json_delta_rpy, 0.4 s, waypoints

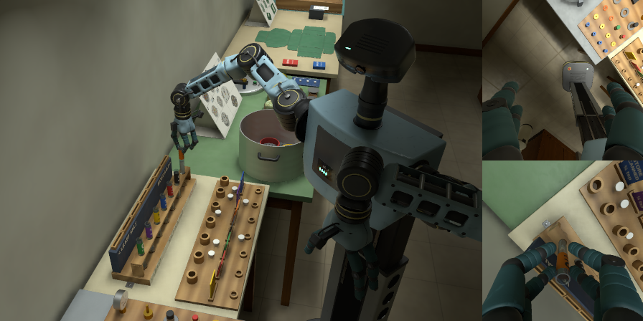R 164 -705 206, 0 0 -100, -11 99 0, 14, tips 19 -16 131, 19 15 131, -19 16 131, -19 -16 131. L 350 215 526, 0 0 -100, 0 -100 0, 112, tips 19 66 131, 19 -66 131, -19 -66 131, -19 66 131. Base. Camera 853 563 1189, -49 -64 -59, -81 59 2

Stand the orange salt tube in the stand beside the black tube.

{"right": {"position": {"x": 0.3, "y": 0.2, "z": -7.9}, "rotation": {"roll": 0.0, "pitch": -0.1, "yaw": 0.0}, "thumb": {"thumb_x": 0.0, "thumb_y": -0.2, "thumb_z": 0.1}, "index": {"index_x": 0.0, "index_y": 1.0, "index_z": 0.8}, "middle": {"middle_x": 0.0, "middle_y": -5.8, "middle_z": -1.9}, "ring": {"ring_x": 0.0, "ring_y": 6.0, "ring_z": -2.0}}, "left": {"position": {"x": -0.1, "y": 0.0, "z": 0.0}, "rotation": {"roll": -0.1, "pitch": -0.1, "yaw": 0.0}}, "base": {"forward": -0.1, "left": -0.1, "turn_left": 0.0}}
